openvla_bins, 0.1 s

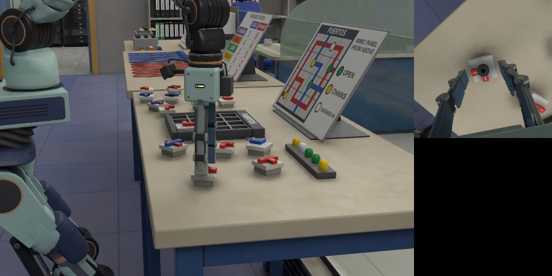R -3 40 1016, 0 96 28, 21 -27 94, 62. Base. Camera 1217, 0 -96 -27

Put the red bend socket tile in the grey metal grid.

128 130 128 128 128 128 114 128 128 128
